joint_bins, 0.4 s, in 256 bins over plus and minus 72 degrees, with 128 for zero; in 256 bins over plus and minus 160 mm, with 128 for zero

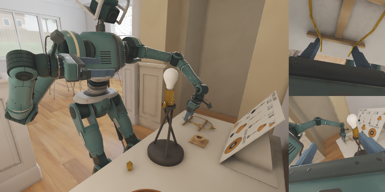R joints 5 41 28 118 -54 82 -33, 364 -253 409, 25 97 -7, 94 -25 -21, 110. L joints 78 43 -113 69 -80 73 24, 458 330 36, -29 1 -96, -1 -100 -1, 80. Torso joints 375. Base. Camera 786 -557 473, -59 74 -31, 78 63 2

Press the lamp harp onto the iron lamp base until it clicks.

128 128 128 128 128 128 128 255 142 138 128 159 116 127 154 167 128 128 128 128
